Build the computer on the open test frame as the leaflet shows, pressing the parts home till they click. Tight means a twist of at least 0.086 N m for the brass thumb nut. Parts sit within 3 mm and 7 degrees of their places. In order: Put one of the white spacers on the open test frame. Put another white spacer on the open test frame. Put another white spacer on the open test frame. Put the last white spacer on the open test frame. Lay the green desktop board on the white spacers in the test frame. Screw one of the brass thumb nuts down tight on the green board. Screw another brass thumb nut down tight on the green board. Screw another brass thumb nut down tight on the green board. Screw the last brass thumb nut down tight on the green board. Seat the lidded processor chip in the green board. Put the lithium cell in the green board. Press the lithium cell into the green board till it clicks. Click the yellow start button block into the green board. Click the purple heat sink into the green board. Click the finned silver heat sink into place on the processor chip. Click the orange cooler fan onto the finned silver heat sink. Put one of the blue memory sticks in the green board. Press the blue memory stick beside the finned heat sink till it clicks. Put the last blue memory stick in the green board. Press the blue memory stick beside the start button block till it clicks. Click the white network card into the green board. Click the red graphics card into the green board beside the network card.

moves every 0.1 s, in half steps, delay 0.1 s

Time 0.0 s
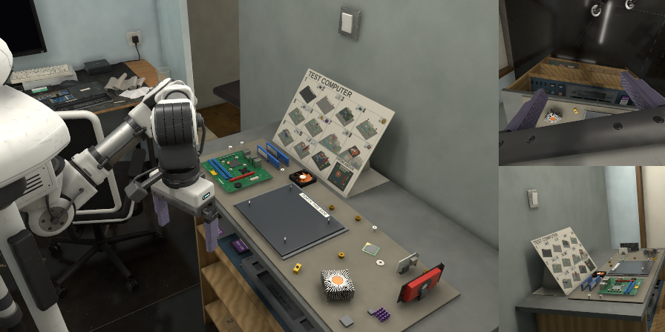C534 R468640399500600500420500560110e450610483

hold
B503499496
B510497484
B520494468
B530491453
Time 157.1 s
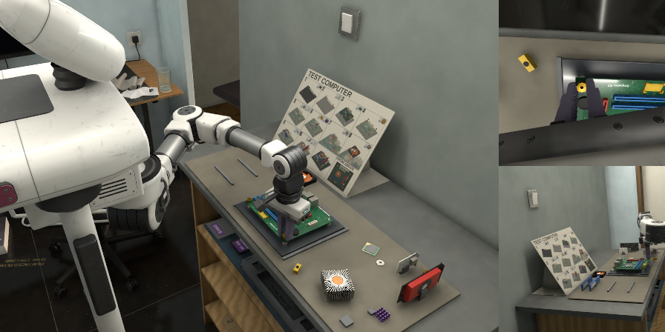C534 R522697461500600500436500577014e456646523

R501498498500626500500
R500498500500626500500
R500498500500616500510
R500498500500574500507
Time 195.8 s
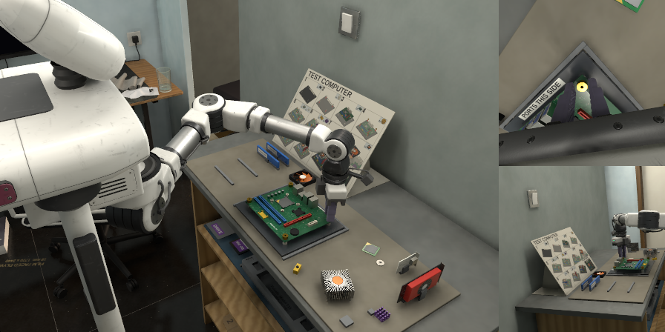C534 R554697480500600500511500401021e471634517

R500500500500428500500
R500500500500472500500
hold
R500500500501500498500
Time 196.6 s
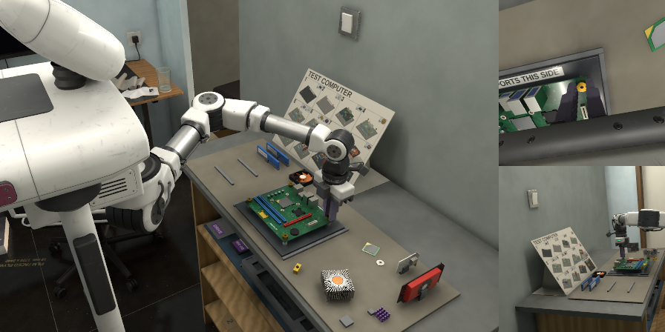C534 R554697480500600500551500414014e471633516

R500500500500544500500
R500500500500586500500
R500500500500606500500
R500500500500608500500
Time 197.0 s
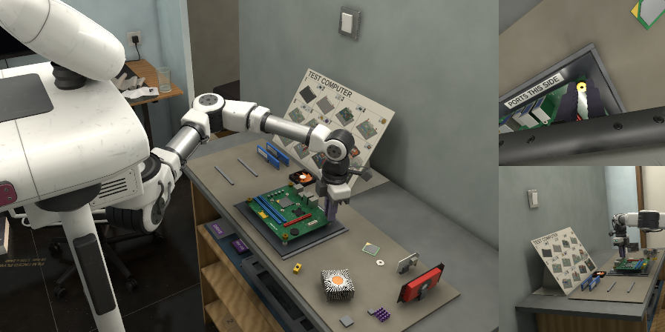C534 R554697480500600500515500401014e471634517

R500500500500608500500
R500500500500608500500
R500500500499608502500
R500500500499608502500
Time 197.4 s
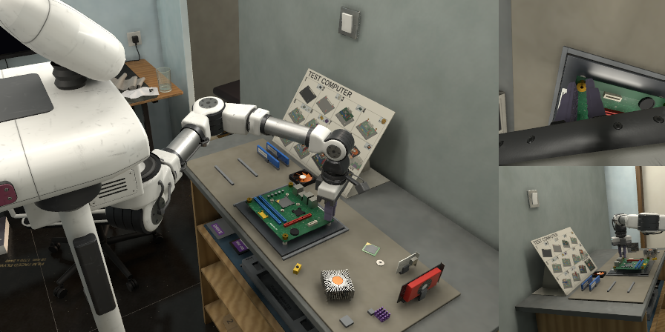C534 R554697480500600500441500419014e471637517

R500500500500608500500
R500500500500608500500
R500500500500608500500
R500500500500610500500
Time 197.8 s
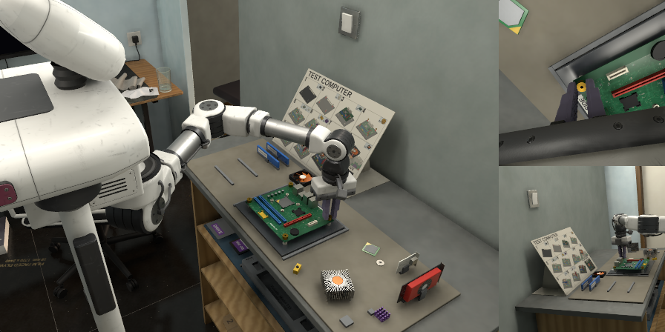C534 R554697480500600500401500484013e471639517

R500500500500610500500
R500500500500608500500
R500500500502608501500e502516501
R500500500500462500500e500500500
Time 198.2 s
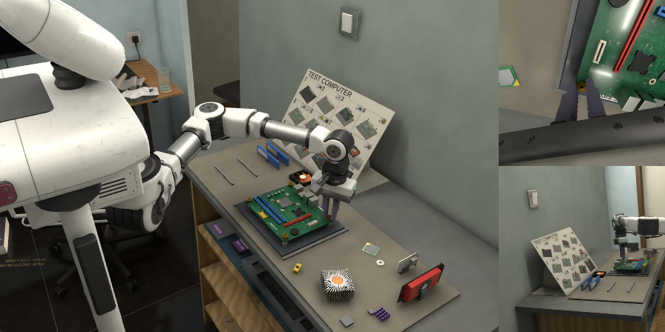C534 R554697480500600500418500557014e471641518

hold
hold
hold
hold
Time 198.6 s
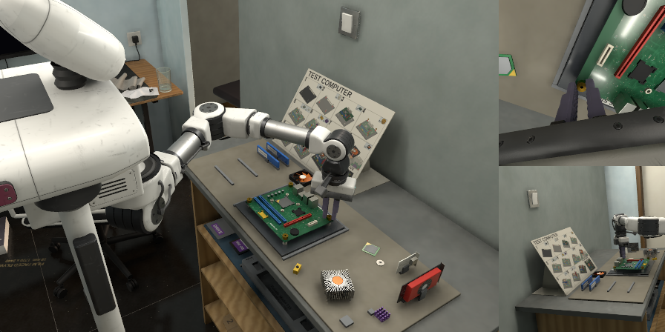C534 R554697480500600500406500535013e471641518

R500500500500522500500
R500500500500544500500
R500500500500538500500
hold
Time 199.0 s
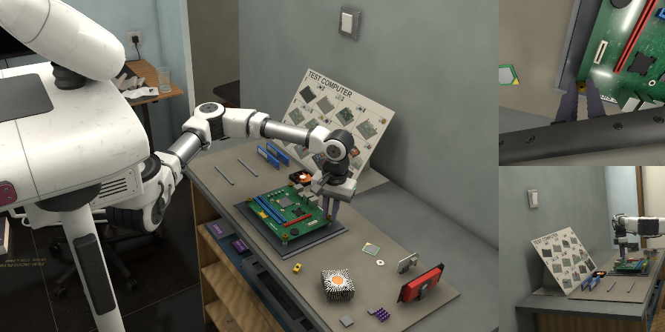C534 R554697480500600500414500551013e471641518

hold
hold
R500500500500502500510
R500500500500502500508
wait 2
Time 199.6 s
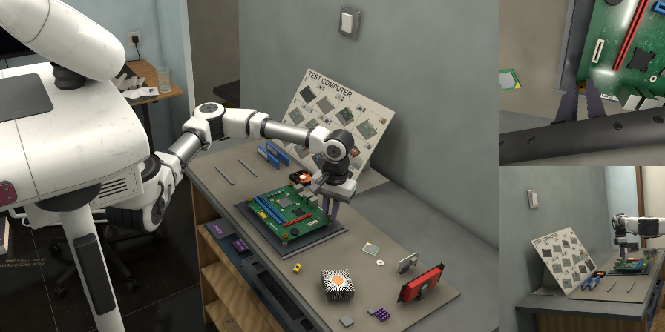C534 R554697480500600500415500553013e471641518

hold
hold
hold
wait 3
R504484495
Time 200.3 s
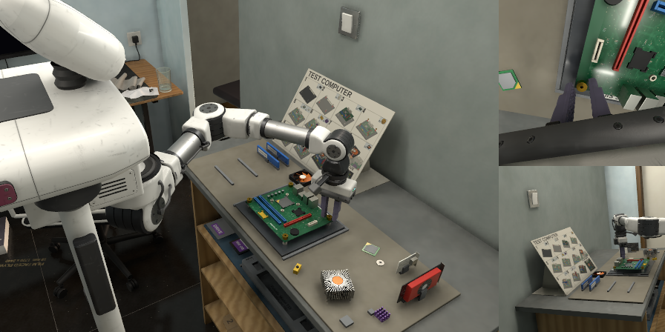C534 R554697480500600500416501554021e471641518

R514470488
R538472466500502500500
R562484444500504500525
R580496428500506500500
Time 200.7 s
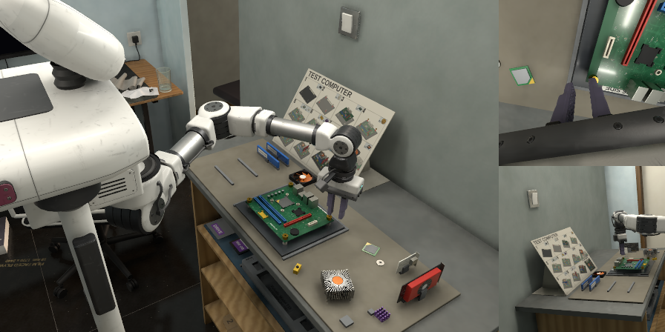C534 R559693475500600500416501555021e475639515

R585506424500506500500
R578524431500506500500
R562540444
R538544466501502498500
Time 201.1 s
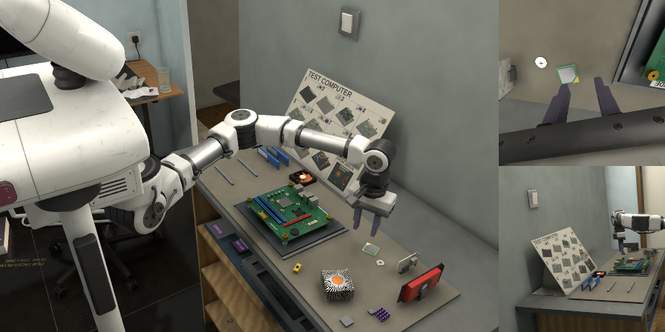C534 R576695460500600500419500558044e493640504

R516538485
R505522496
hold
hold
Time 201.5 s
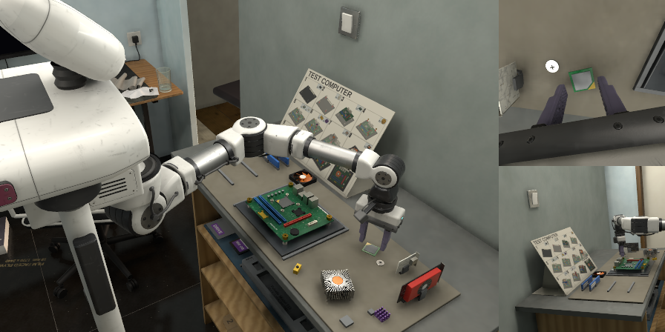C534 R579702457500600500419500559046e499643499

hold
R499510502500502500500
R499522502
R499526502
R500520500
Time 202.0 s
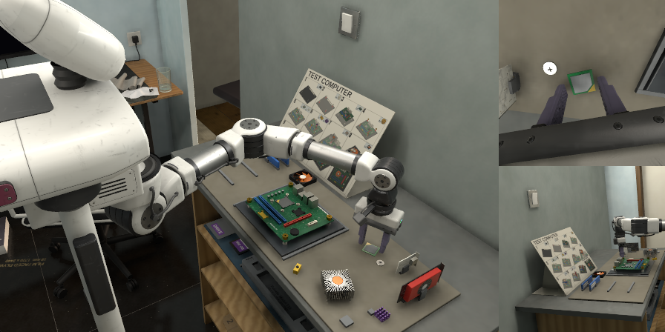C534 R579705457500600500419500559046e499644499

R500512500
hold
hold
R500500500500500500495
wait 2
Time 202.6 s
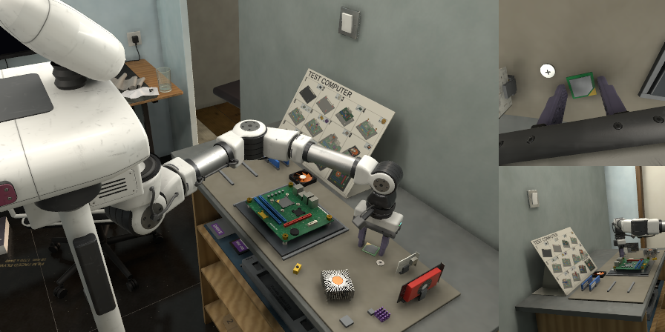C534 R579707457500600500419500559046e499646500

hold
R500500500500500500495
hold
R500500500500500500495
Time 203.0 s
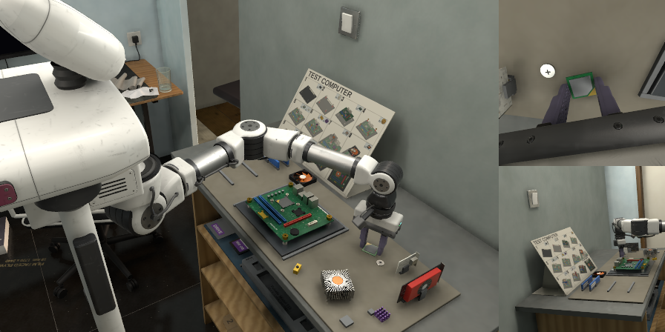C534 R579707457500600500419500559037e499646500

hold
R500500500500500500495
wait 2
R497480500
R494458505500498500500
R478436516500486500500
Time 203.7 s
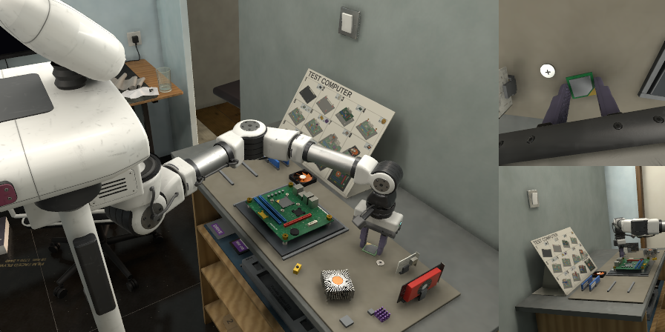C534 R579706457500600500419500559036e498645500

R459426531499474502500
R434432550499460502500
R417448563500450500500
R407470570500444500500
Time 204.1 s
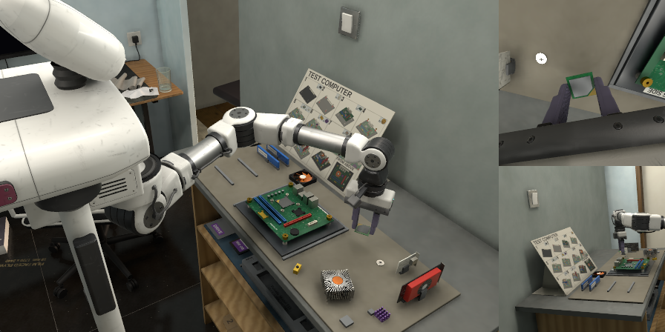C534 R571692463500600500410500545036e490637506

R403484572499440502500
R402494573499438502500
R400500575499440502500
R400508575500440500500
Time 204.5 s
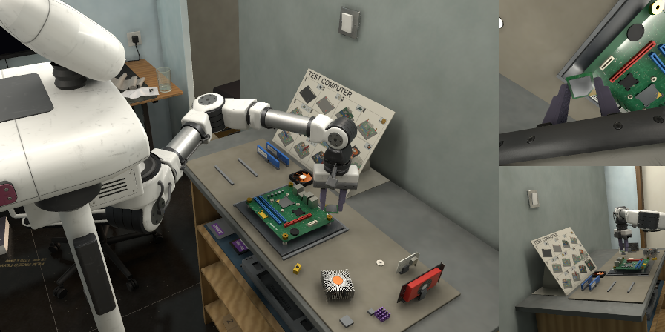C534 R551687478501600500400501504036e469633517

R404514573502440501500
R412522566500446503500e397512520
R425532556499454502500e412520513
R451536538500470500500
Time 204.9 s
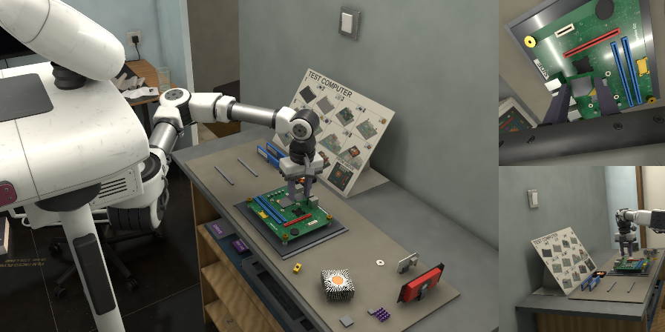C534 R531690493500600500407500463036e445634523

R475534519500484500500
R491520506
hold
R500500500
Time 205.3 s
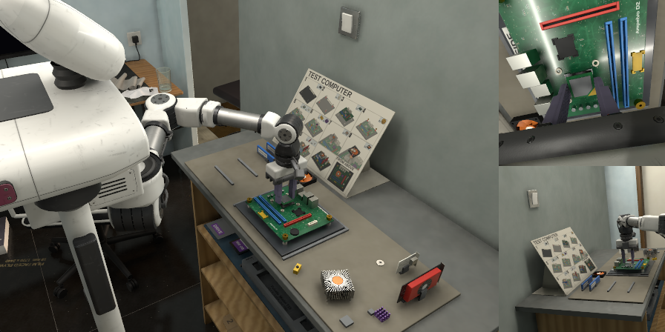C534 R524696499500600500414500449036e437637524

hold
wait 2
R502502501
R502506501
R500508503
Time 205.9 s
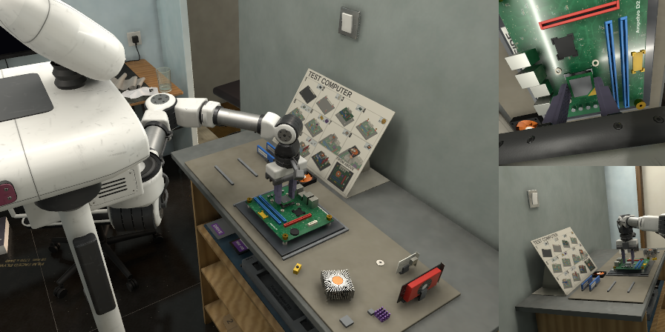C534 R524696499500600500414500449036e437637524

R500508503
R500508500
R500508500
R500506500
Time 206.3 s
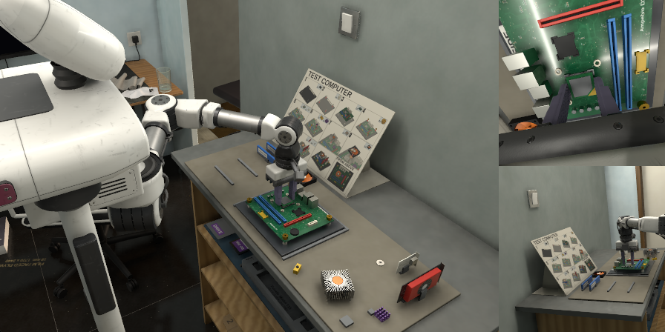C534 R524698499500600500414500449036e437638524

hold
R500502500
hold
hold
R500502500500500500510
R500502500500500500507
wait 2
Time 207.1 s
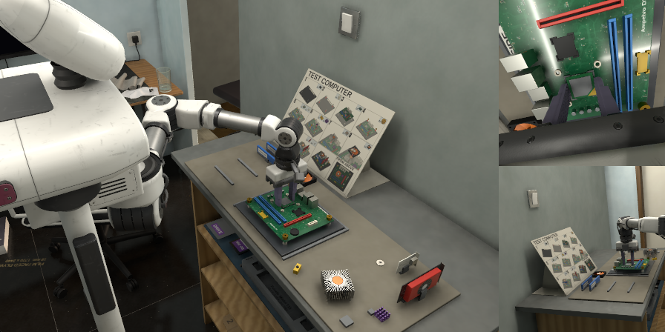C534 R524699499500600500414500449036e437638525

hold
hold
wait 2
R500480500
R505462496
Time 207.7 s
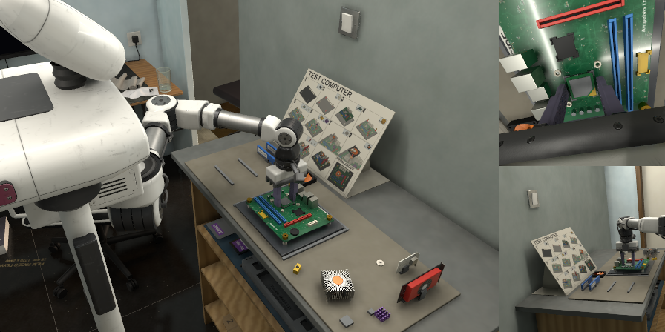C534 R524699499500600500414500449043e437638525

R525450477
R552452452
R572462432
R584476423500500500495
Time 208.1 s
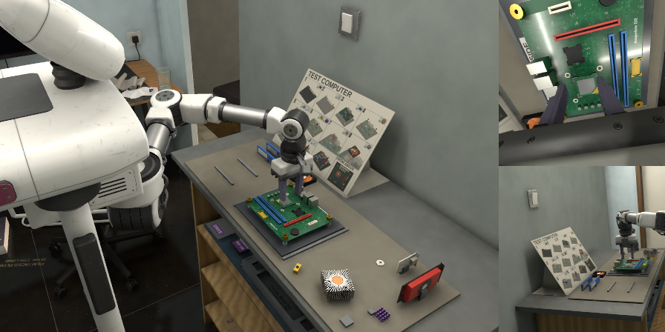C534 R530690494500600500414500449043e444633523

R587488418
R589494417
R589498417
R589500417
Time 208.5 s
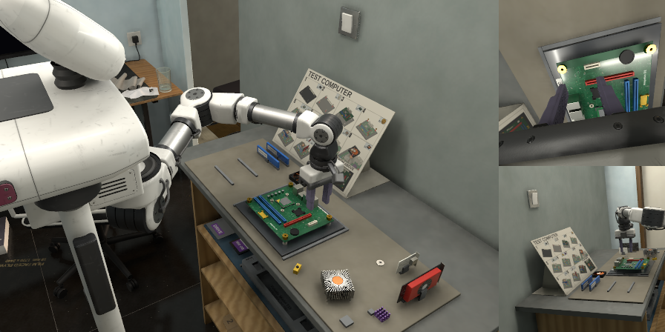C534 R547687478499600500414499449043e466630518

R587504418501500498495
R587510418
R586520420501500498497
R584532423
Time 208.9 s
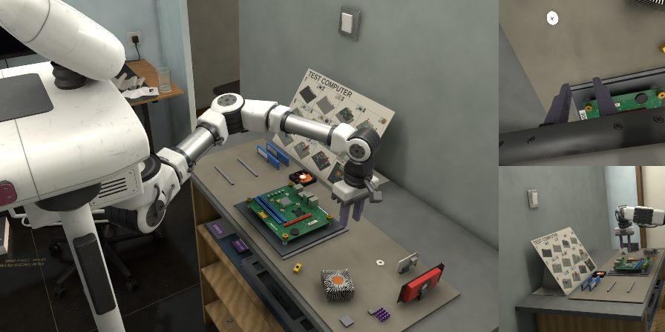C534 R565687460499600500414500449033e488631506

R570548435
R553558450
R532554471
R514542488
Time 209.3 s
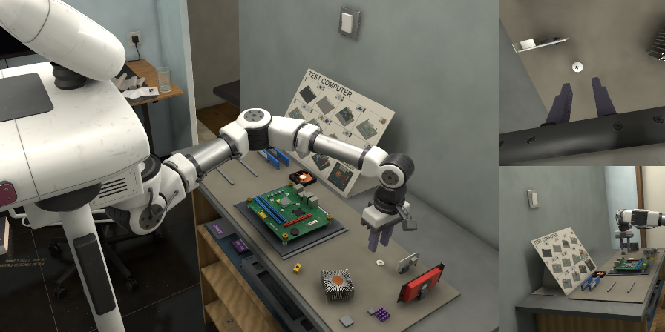C534 R580696446499600500414500449030e503636493

R503524500
hold
hold
hold
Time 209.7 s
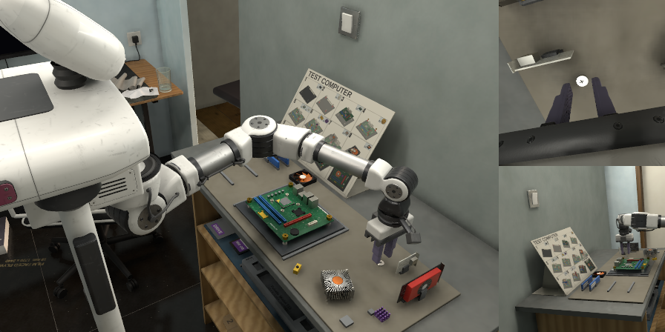C534 R582702445500600500414500449030e505639492

R500510500
R500522500
R500526500
R500522500
hold
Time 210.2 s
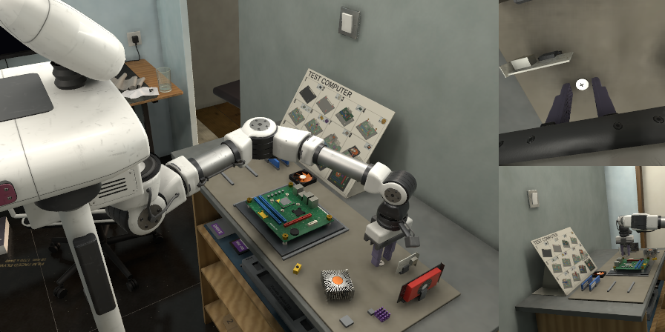C534 R582705445500600500414500449030e505640492

hold
R500502500
hold
hold
R500500500
R500498500500500500494
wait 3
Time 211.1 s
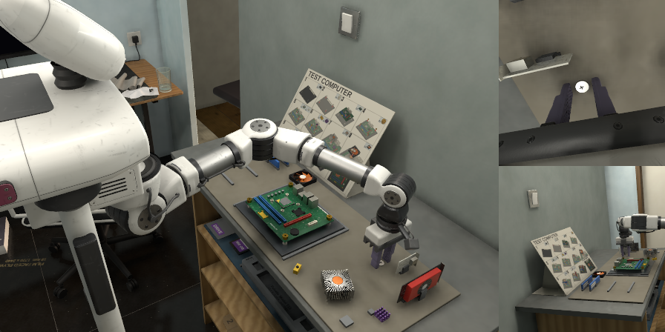C534 R582707445500600500414500449030e505641492

hold
R500500500500500500494
hold
R500500500500500500494
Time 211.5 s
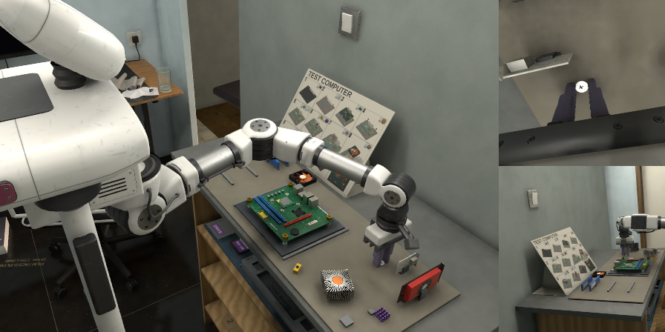C534 R582706445500600500414500449019e505641492

hold
hold
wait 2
R497482500
R490462503
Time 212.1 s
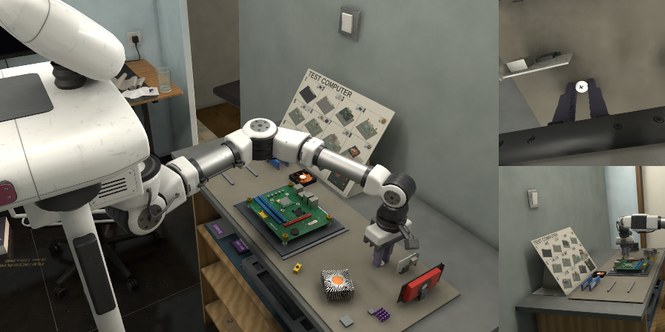C534 R582706445500600500414500449018e505641492

R469444514
R445442523
R419452534
R401468541
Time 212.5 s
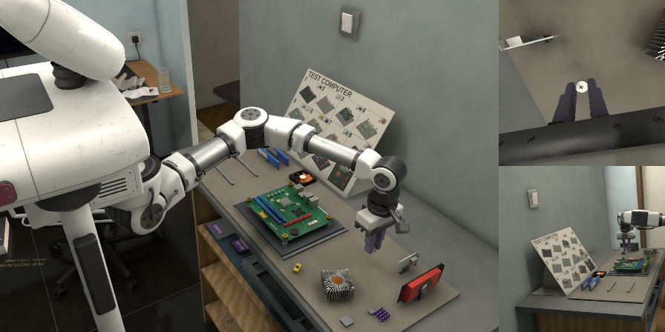C534 R574695448501600500414501449018e500635497

R392482543499500502500
R389492544
R389500544e400500559
R391504545
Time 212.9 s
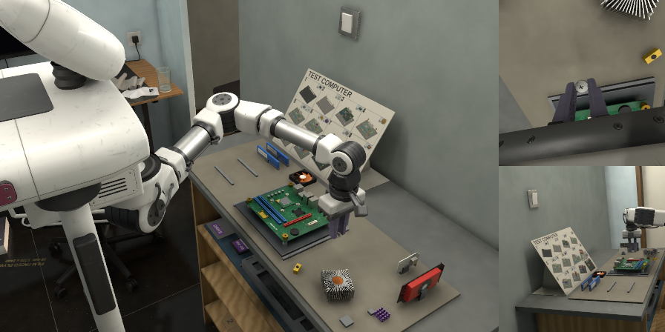C534 R552692457501600500414501449018e481631510

R400510542
R412512536
R436516524
R462518514
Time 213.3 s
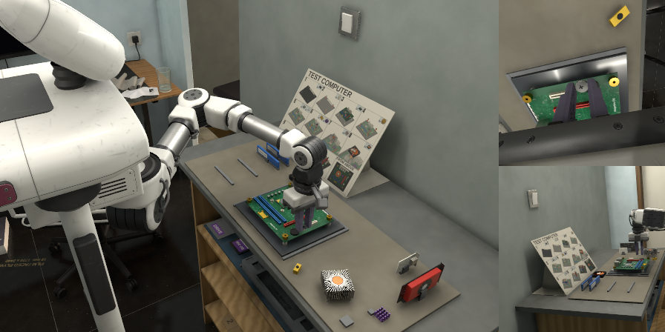C534 R532694465501600500414501449018e461631520

R484512508
hold
hold
hold
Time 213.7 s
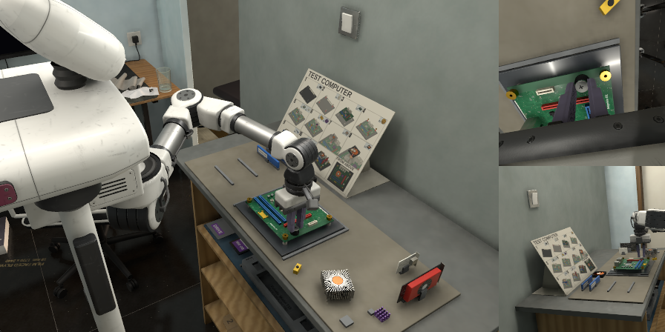C534 R529696467500600500414500449018e456632521

R500504500
R498508499
R498510499
R500508500
R500506500
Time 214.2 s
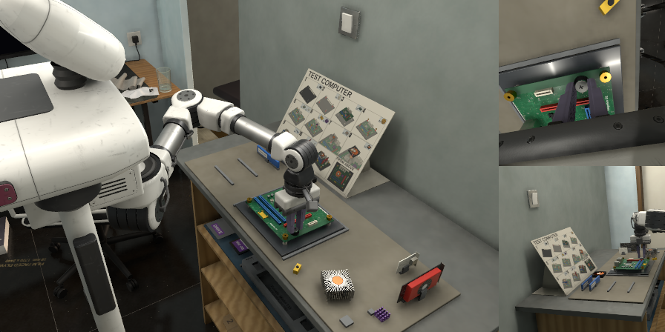C534 R528697467500600500414500449018e456633521

R500506500
hold
R500502500
hold
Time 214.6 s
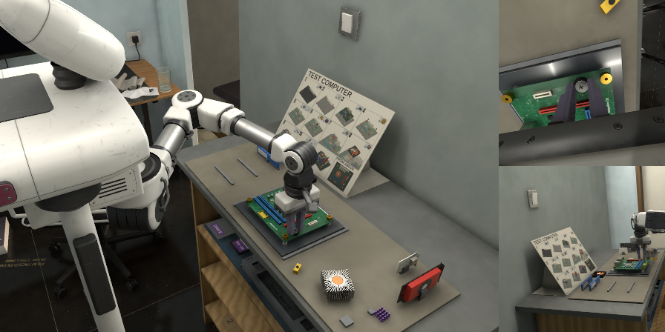C534 R528698467500600500414500449018e456634521

hold
R500502500500500500510
R500502500500500500508
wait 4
R500496500
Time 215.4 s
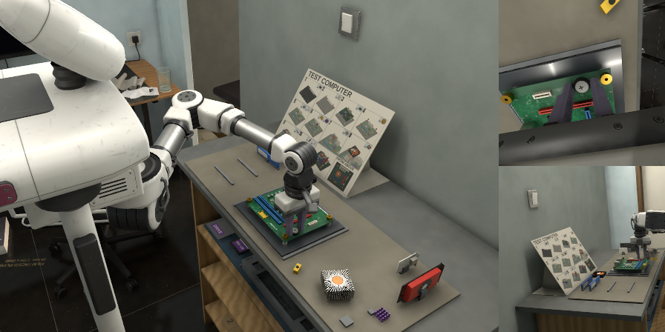C534 R528698467500600500414500449026e456634521

R500490500
R500490500
R500494500
hold
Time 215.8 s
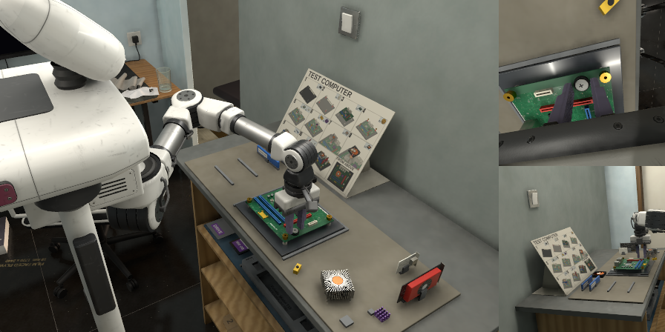C534 R528697467500600500414500449026e456633521

hold
R500500500500500500494
hold
hold
R500500500500500500494
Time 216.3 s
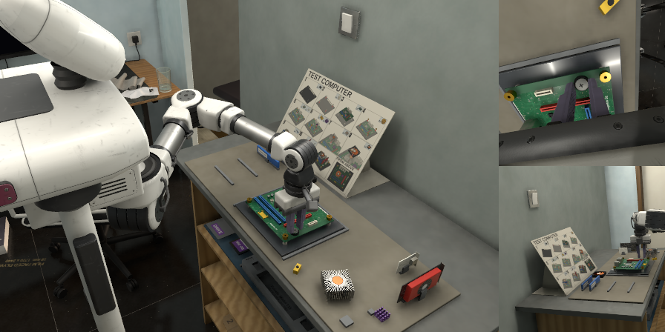C534 R528697467500600500414500449020e456633521

hold
R500500500500500500495
hold
R500500500500500500497
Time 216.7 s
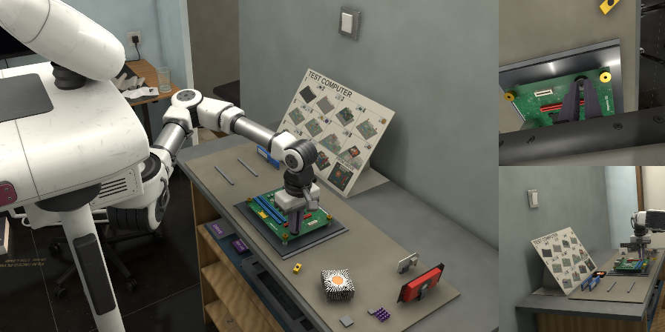C534 R528697467500600500414500449008e456633521

hold
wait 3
R500502500
R500506500
R500510500
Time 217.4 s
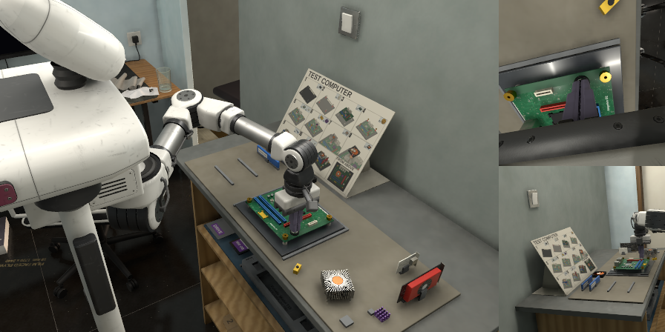C534 R528697467500600500414500449001e456633521

R500512500
R500514500
R500518500
R500522500
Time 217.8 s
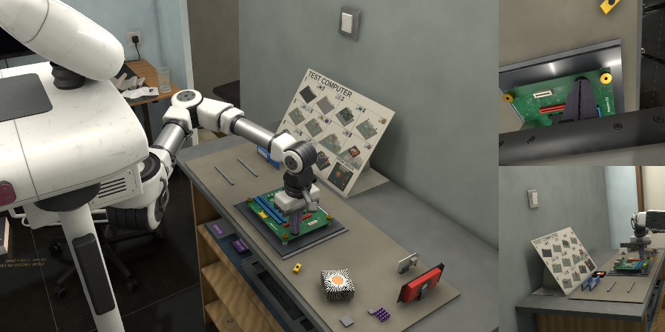C534 R528698467501600500414501449001e456633521

R500524500
R500530500
R502502501500500500500
R502502501499500502500
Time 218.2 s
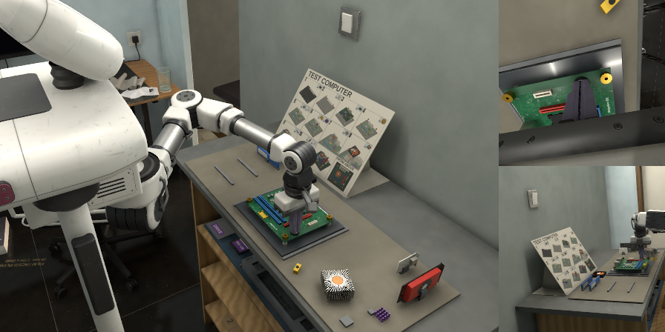C534 R528698467501600500414501449001e456634521

hold
hold
hold
hold
R498488499
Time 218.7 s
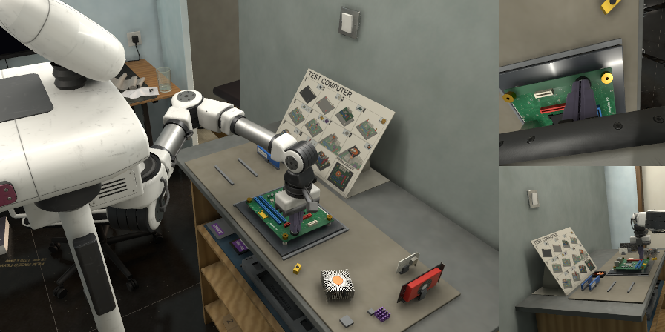C534 R529698467500600500414500449001e456633521

R498472493500506500500
R499468474500528500500
R499478452500554500522
R500488437500568500500
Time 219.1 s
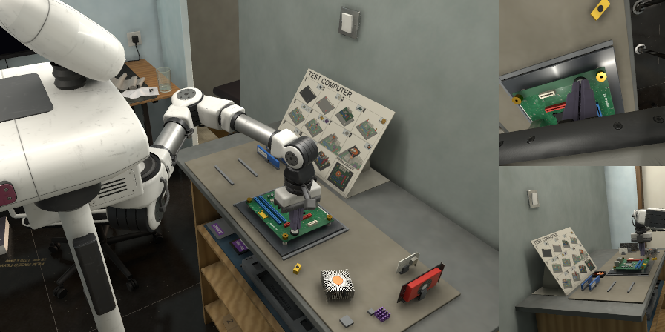C534 R528693463500600500408500461001e457632521

R498496433499572502500
R498500433499574502500
R500506434500574500500
R500516437500570500500
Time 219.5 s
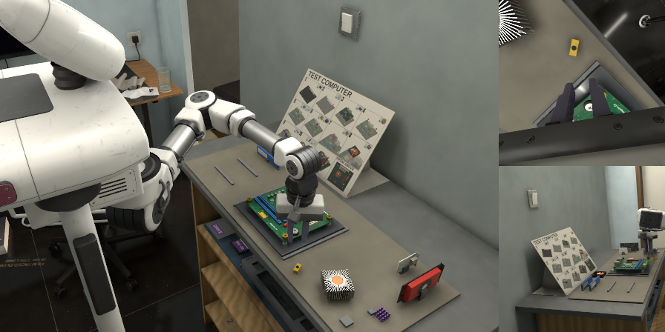C534 R528692450500600500401500513022e466633518

R499526442500562500500
R499532462500542500500
R500530480500522500500
R499518494
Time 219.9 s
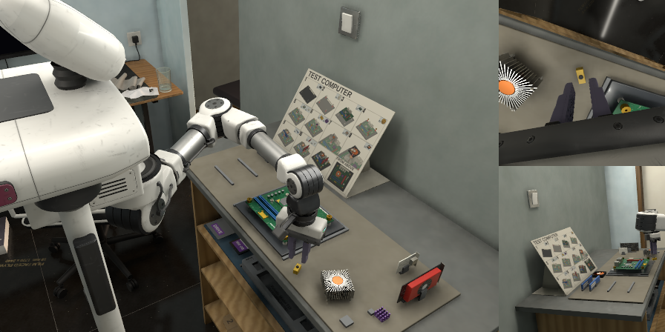C534 R528698440500600500413500549022e476636515

hold
hold
R500500500
R500502500
R500514500
